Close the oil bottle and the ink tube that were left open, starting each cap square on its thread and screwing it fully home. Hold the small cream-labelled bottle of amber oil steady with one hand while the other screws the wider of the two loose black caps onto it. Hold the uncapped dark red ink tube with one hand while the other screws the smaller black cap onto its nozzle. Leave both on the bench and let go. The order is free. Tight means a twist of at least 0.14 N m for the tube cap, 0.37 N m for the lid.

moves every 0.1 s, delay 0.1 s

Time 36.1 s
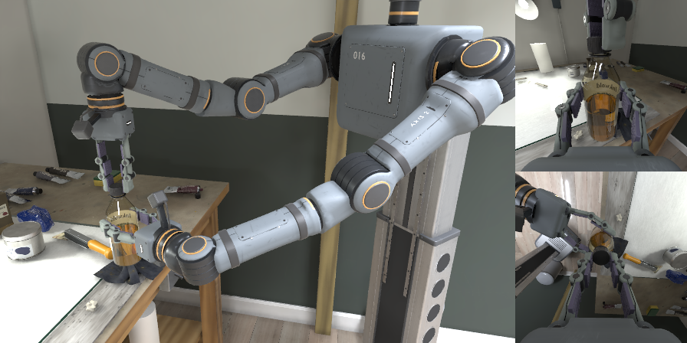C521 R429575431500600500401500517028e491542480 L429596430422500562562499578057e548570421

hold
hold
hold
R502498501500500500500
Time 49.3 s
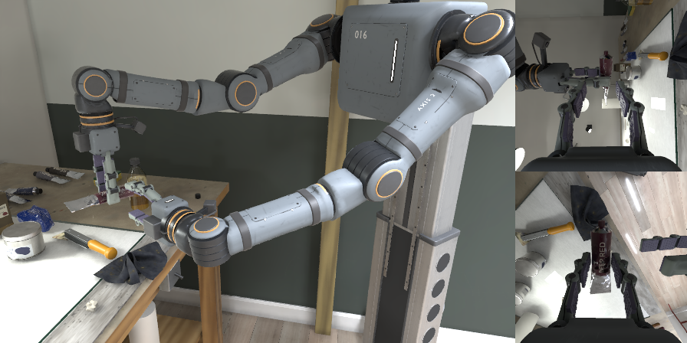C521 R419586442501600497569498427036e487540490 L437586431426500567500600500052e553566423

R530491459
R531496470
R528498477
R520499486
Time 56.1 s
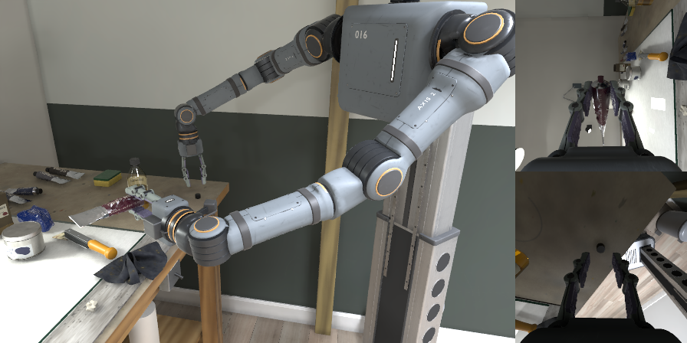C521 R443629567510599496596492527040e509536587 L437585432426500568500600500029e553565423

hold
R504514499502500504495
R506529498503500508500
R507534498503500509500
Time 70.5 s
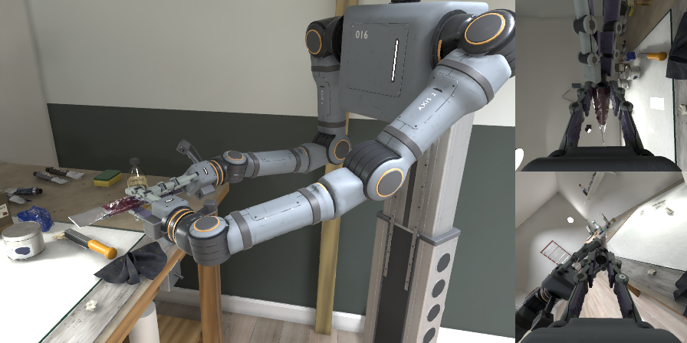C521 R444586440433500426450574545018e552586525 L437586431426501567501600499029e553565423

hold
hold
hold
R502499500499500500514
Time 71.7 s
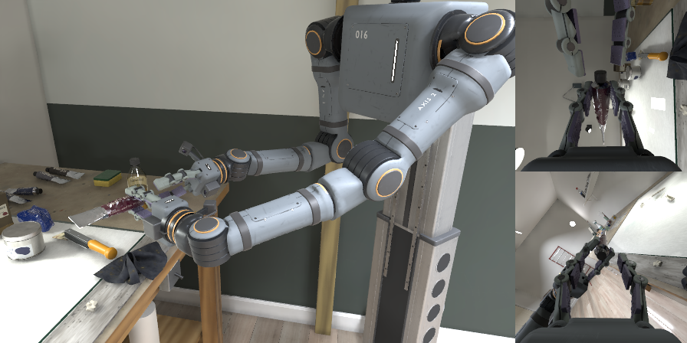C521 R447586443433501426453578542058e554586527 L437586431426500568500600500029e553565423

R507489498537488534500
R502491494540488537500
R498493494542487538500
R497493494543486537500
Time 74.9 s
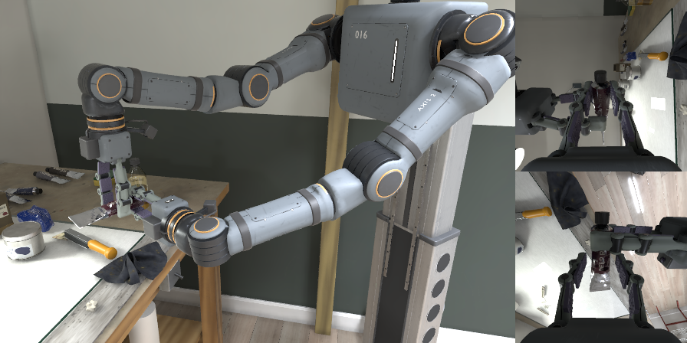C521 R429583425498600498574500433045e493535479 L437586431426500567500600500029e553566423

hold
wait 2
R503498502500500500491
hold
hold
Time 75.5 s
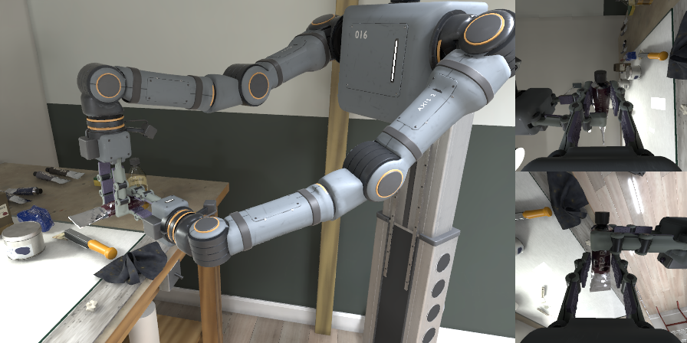C521 R429583425498600498574500433036e493534479 L437586431426500567500600500029e553566423

hold
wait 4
R504498502
R504498503
hold
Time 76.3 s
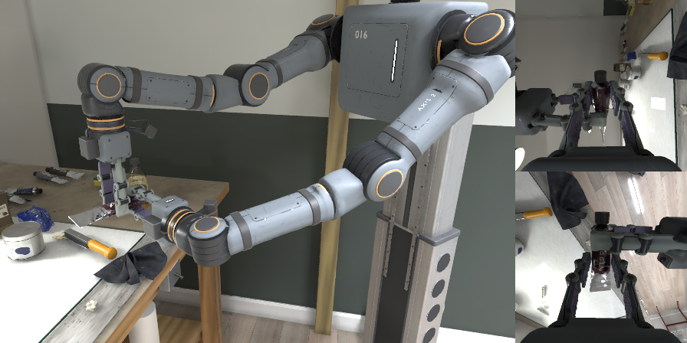C521 R429583425498600498574500433036e493535479 L437585431426500567500600500029e553566423

hold
hold
L502499500500500500516
hold
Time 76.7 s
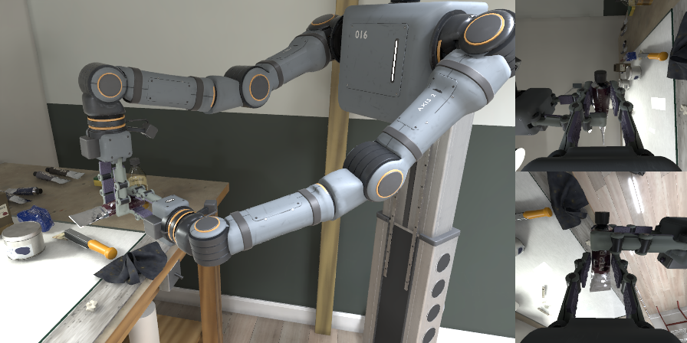C521 R430583425498600498574500433036e493536479 L437585432426500567500600500029e553566423

hold
L502498501
R501498502 L502498501500500500515
R492498510
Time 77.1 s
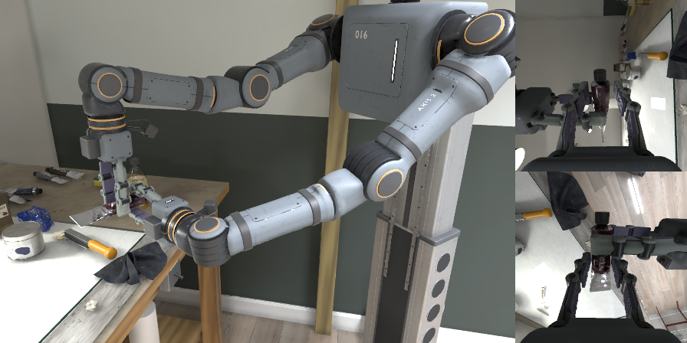C521 R430583425498600498574500433036e493536479 L437586431426500567500600500046e553566423

R482498521
R474501532499502500500
R473505540499504499500
R478513551499509498500
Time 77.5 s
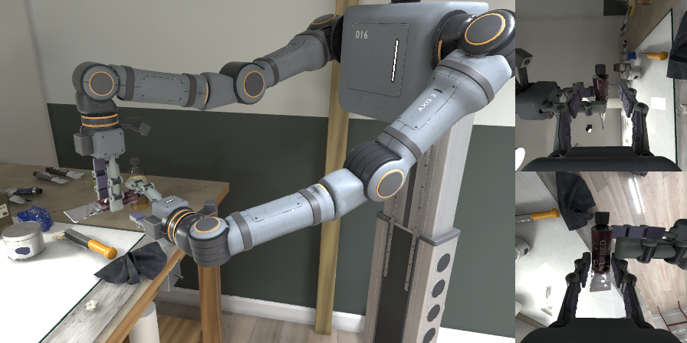C521 R424583431498600498573500432036e490534481 L437586431426500567500600500059e553566423

R485520562500513496500
R494526573500516496500
R501529579501517496500
R506531581501517496500
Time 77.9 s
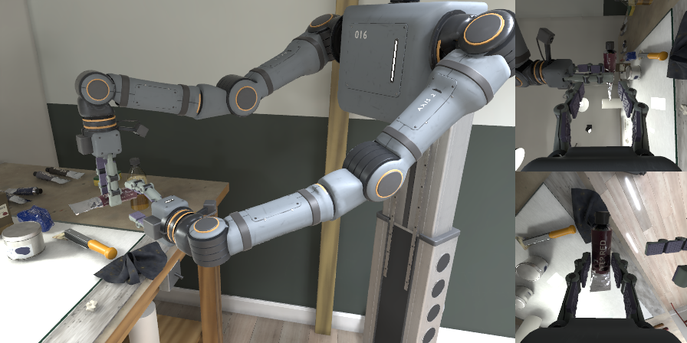C521 R418590451502600497563496422036e487543492 L437586431426500567500600500059e553566423

R509532581502517496500
R512532580502517496500
R514532580502517496500
R515531580502516496500
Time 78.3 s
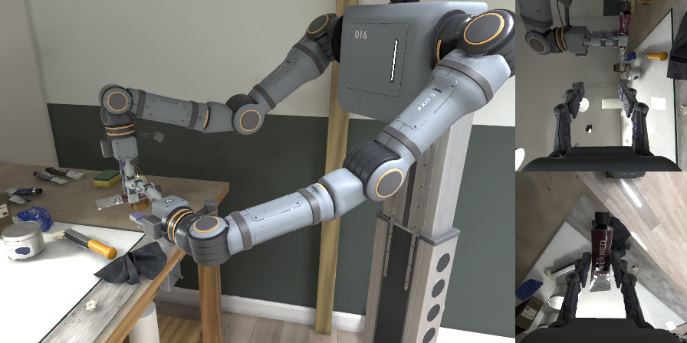C521 R420601477505600497547495412036e490559510 L437586432426500568500600500059e553566423

R517531580502516496500
R518530580502516497500
R519529580502517497500
R519528580502517497500
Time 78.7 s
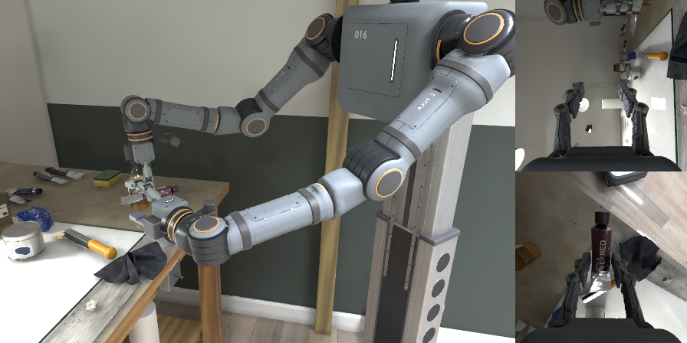C521 R425612503508600498530495405036e494566532 L437586432426500568500600500059e553566423

R519527580502516498500
R518526580502516498500
R517524581503517499500
R514523582502517499500
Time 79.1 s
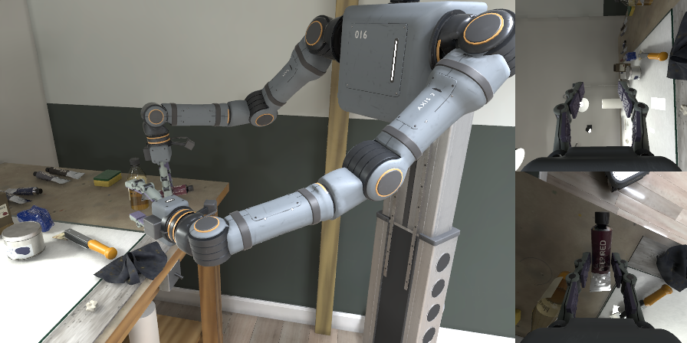C521 R431621529511599498512496401036e501565555 L437586432426500568500600500059e553565423

R511521582502517500500
R506519579502516500500
R503516573502515501500
R500512564502514502500
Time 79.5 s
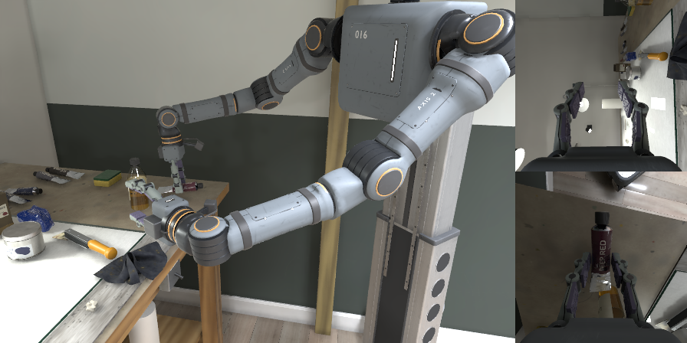C521 R433629555511599497493498400036e505556572 L437585432426500568500600500059e553565423

R500509555502512503500
R500507545502509503500
R501508535502507503500
R501511523
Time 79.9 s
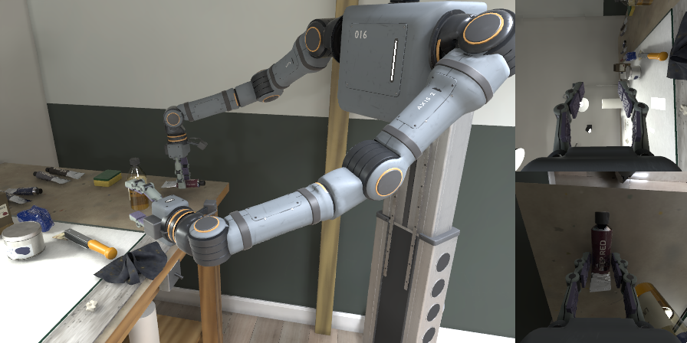C521 R433633572508600498480499402036e506551577 L437586432426500567500600500059e553565423

R502515511
R502517503
R502516500
R502511499
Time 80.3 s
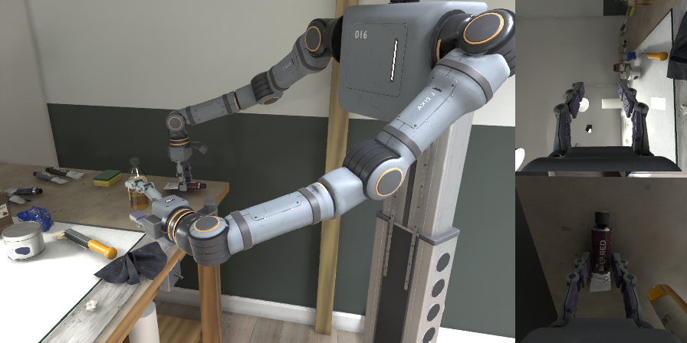C521 R433638577507600498477500403036e506552576 L437586432426500567500600500059e553565423

R502505500500500500516
hold
hold
hold
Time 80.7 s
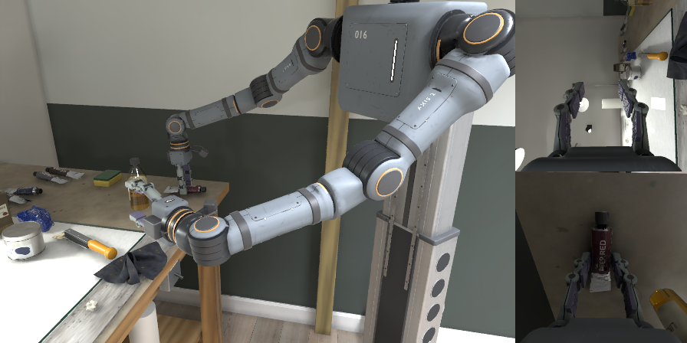C521 R433640577507600498477500403040e505554573 L437586432426500567500600500059e553565423

hold
hold
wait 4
R501498498
L502498499
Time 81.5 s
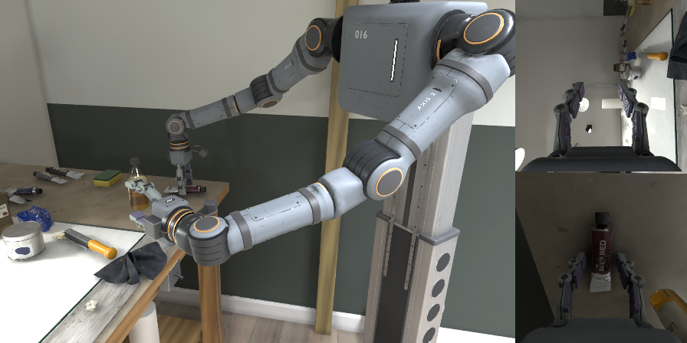C521 R433640577507600498477500403052e505554573 L437585432426500567500600500059e553565423

hold
hold
hold
hold
R502487500500500501512
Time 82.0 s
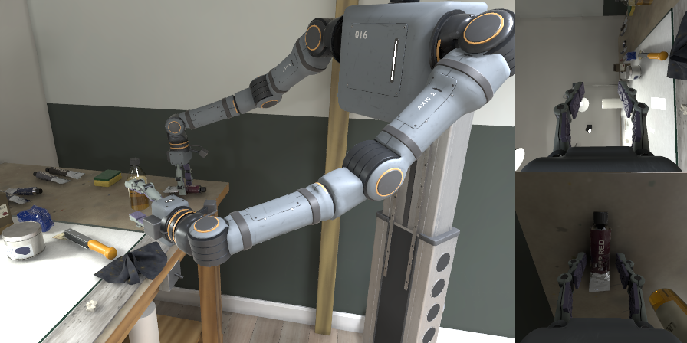C521 R432640576507600498477500403052e505554573 L437585431426500567500600500059e553565423

R502476500
R502464500
R502457500
R502450500
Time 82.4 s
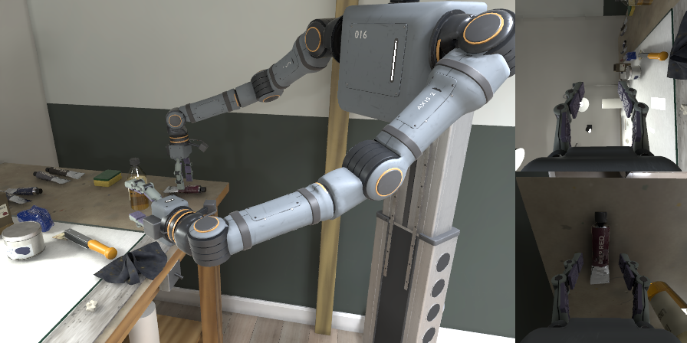C521 R432633576506600498477500403064e506551577 L437585431426500568500600500059e553565423

R502448500
R503460499 L502499500
hold
R503490499
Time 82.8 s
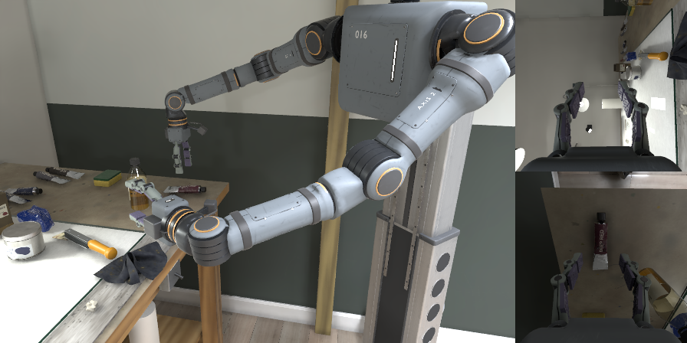C521 R432619576506600499477500403064e506536585 L437585431426500568500600500059e553565423

hold
hold
R503498500
hold
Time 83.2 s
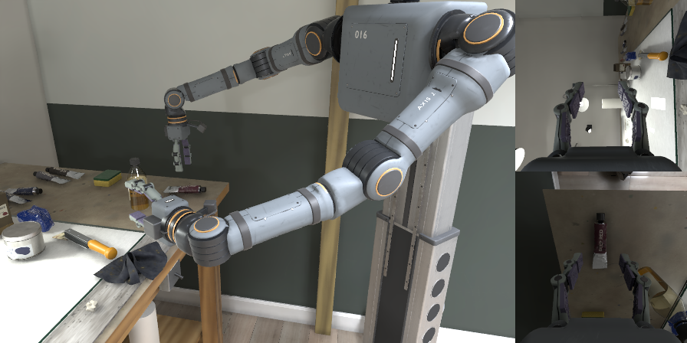C521 R432618576507600498477500403064e505534586 L437586431426500567500600500059e553565423

hold
hold
hold
hold
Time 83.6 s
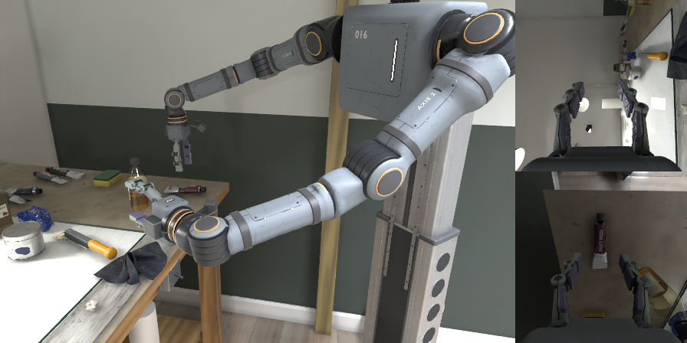C521 R432618576507600498477500403064e505534586 L437585431426500567500600500059e553565423

hold
hold
hold
hold
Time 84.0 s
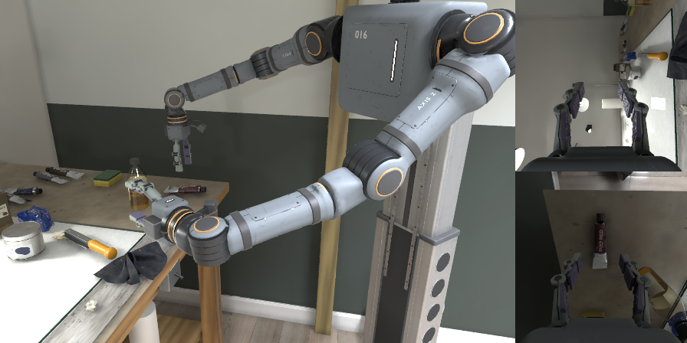C521 R432618576507600498477500403064e505534586 L437586431426500567500600500059e553565423

done
